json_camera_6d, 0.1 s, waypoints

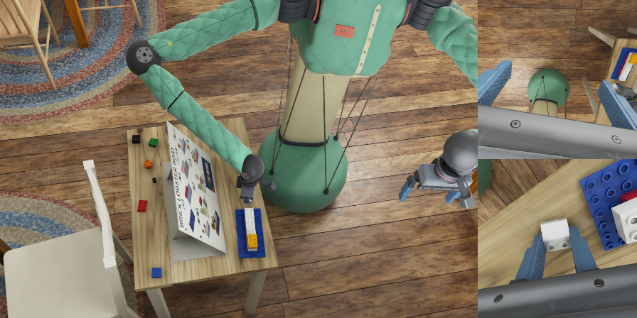R 32 142 1642, -5 55 84, -15 82 -55, 30. L 475 96 1092, -4 55 84, -100 -5 -2, 110. Base. Camera 1467, 5 -55 -84
{"right": {"position": [0.032, 0.142, 1.642], "rotation": [0.987, 0.156, -0.043, -0.154, 0.823, -0.546], "gripper": 0.030}, "left": {"position": [0.475, 0.096, 1.092], "rotation": [-0.028, 0.836, -0.548, -0.999, -0.047, -0.021], "gripper": 0.110}, "base": [0.000, 0.000, 0.000]}

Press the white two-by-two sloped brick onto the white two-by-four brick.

{"right": {"position": [0.032, 0.142, 1.643], "rotation": [0.987, 0.155, -0.045, -0.154, 0.826, -0.542], "gripper": 0.000}, "left": {"position": [0.474, 0.097, 1.092], "rotation": [-0.028, 0.836, -0.548, -0.999, -0.048, -0.022], "gripper": 0.110}, "base": [0.000, 0.000, 0.000]}
